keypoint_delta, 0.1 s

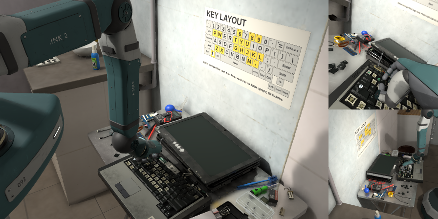R -58 659 742, -14 96 24, 81 -2 58, 5, tips 18 32 106, 18 61 108, 7 44 70. Base. Camera 695, 0 51 86, 100 0 0

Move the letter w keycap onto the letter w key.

R500506501504500502496501497t500501499i500498499m500500500 B500500500
